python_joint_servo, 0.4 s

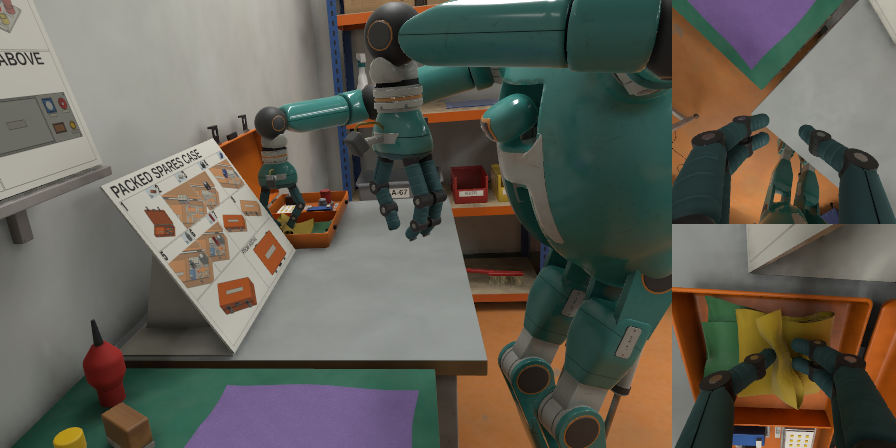R joints 79 39 -55 57 72 -89 41, 609 -212 45, 0 0 -100, 99 -16 0, 16, tips 0 -17 145, 12 16 147, -12 16 146. L joints 76 82 -53 107 -84 95 -20, 446 331 187, 0 0 -100, 44 -90 -1, 32, tips 0 25 145, 12 -24 147, -12 -24 147. Torso joints 464. Base. Camera 601 974 400, -9 -95 -30, -99 13 -9
right.servo_j([1.378, 0.680, -0.961, 1.002, 1.260, -1.559, 0.710])
right.gripper.move(0.016)
right.move_thumb(0.000, -0.017, 0.145)
right.move_index(0.012, 0.016, 0.147)
right.move_middle(-0.012, 0.016, 0.146)
left.servo_j([1.330, 1.431, -0.921, 1.868, -1.471, 1.652, -0.349])
left.gripper.move(0.032)
left.move_thumb(0.000, 0.025, 0.145)
left.move_index(0.012, -0.024, 0.147)
left.move_middle(-0.012, -0.024, 0.147)
torso.move(0.464)
base.move(0.000, 0.000, 0.000)

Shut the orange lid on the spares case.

right.servo_j([1.332, 0.727, -0.950, 1.166, 1.257, -1.581, 0.809])
right.gripper.move(0.014)
right.move_thumb(0.000, -0.016, 0.145)
right.move_index(0.012, 0.015, 0.147)
right.move_middle(-0.012, 0.015, 0.146)
left.move_index(0.012, -0.024, 0.146)
